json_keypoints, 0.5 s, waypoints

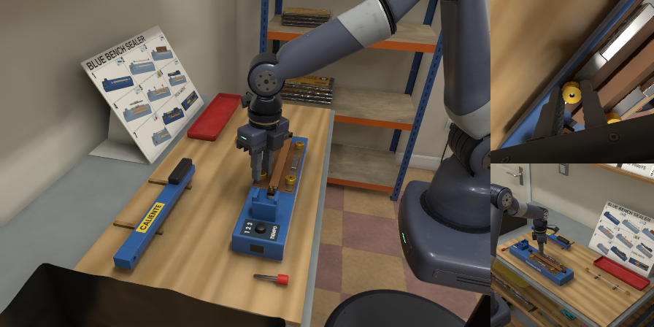R 506 86 947, 0 0 -100, -54 -84 0, 22. Base. Camera 381 759 1408, 20 -82 -54, -97 -25 2
{"arm": {"points": [506.2, 86.3, 1066.7, 517.4, 103.8, 946.7, 494.9, 68.9, 946.7]}, "base": [0.0, 0.0, 0.000]}

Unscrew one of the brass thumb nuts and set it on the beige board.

{"arm": {"points": [506.8, 86.9, 1066.2, 507.4, 102.6, 946.2, 506.0, 71.0, 946.2]}, "base": [0.1, -0.1, 0.000]}
